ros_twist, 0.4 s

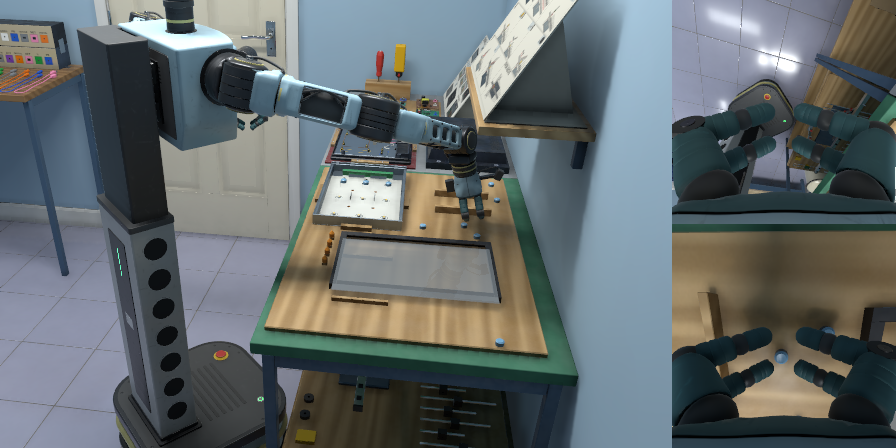R 610 -439 37, 20 -20 -96, -71 -71 0, 19, tips 19 -17 109, 19 18 109, -19 17 109, -19 -18 109. L 373 289 113, 0 0 -100, 86 -51 0, 15, tips 19 16 109, 19 -15 109, -19 -15 109, -19 16 109. Base. Camera -547 -1335 777, 54 69 -47, 79 -61 2

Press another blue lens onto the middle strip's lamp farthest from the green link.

right_twist: {linear: {x: 0.002, y: 0.009, z: -0.037}, angular: {x: 0.02, y: -0.01, z: 0.00}}
right_gripper: {position: 0.019}
right_thumb: {thumb_x: 0.000, thumb_y: 0.000, thumb_z: 0.000}
right_index: {index_x: 0.000, index_y: 0.000, index_z: 0.000}
right_middle: {middle_x: 0.000, middle_y: 0.000, middle_z: 0.000}
right_ring: {ring_x: 0.000, ring_y: 0.000, ring_z: 0.000}
left_twist: {linear: {x: 0.000, y: 0.000, z: 0.000}, angular: {x: 0.00, y: 0.00, z: 0.00}}
left_gripper: {position: 0.015}
left_thumb: {thumb_x: 0.000, thumb_y: 0.000, thumb_z: 0.000}
left_index: {index_x: 0.000, index_y: 0.000, index_z: 0.000}
left_middle: {middle_x: 0.000, middle_y: 0.000, middle_z: 0.000}
left_ring: {ring_x: 0.000, ring_y: 0.000, ring_z: 0.000}
cmd_vel: {linear: {x: 0.000, y: 0.000}, angular: {z: 0.000}}
